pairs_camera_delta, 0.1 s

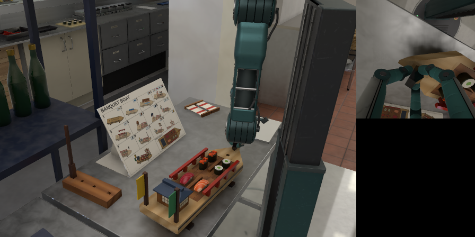R 245 101 1398, -12 90 42, -60 27 -76, 14, tips 0 -15 152, 13 7 152, -15 9 152. Base. Camera 831, 2 -89 -46

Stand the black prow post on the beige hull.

position x=+1 y=+1 z=+1 rotation rx=+0.0 ry=+0.0 rz=+0.0 grip=-14 thumb thumb_x=+0 thumb_y=+4 thumb_z=-2 index index_x=-13 index_y=-4 index_z=-7 middle middle_x=+14 middle_y=-3 middle_z=-6 | base forward=+0 left=+0 turn_left=+0.0
